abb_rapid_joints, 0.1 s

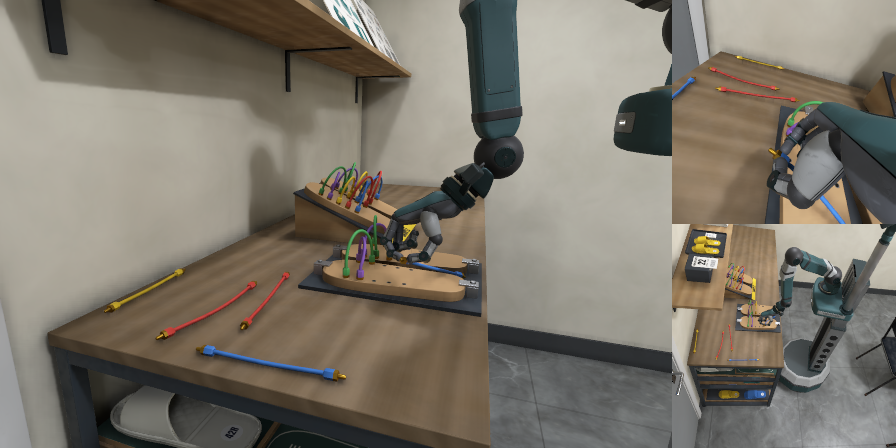R joints -24 56 133 -52 39, 435 206 75, 2 43 -90, 99 -11 -2, 1, tips 18 34 106, 19 56 108, 7 45 63. Torso joints 775. Base. Camera 219 822 307, 48 -84 -25, -87 -50 1
MoveAbsJ [-24.3,56.3,133.3,-52.1,39.2], vmax, fine, tool0;
g_MoveTo 1.4;
Set_thumb [18.1,34.3,106.2];
Set_index [18.6,56.3,108.4];
Set_middle [6.6,45.1,63.3];
Set_torso [774.7];
Set_base [0.0,0.0,0.0];

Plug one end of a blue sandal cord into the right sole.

MoveAbsJ [-26.2,64.5,127.6,-56.9,41.8], vmax, fine, tool0;
g_MoveTo 0.0;
Set_thumb [18.7,39.7,103.7];
Set_index [19.5,51.1,105.5];
Set_middle [6.6,45.5,63.0];
Set_base [0.1,0.0,0.0];
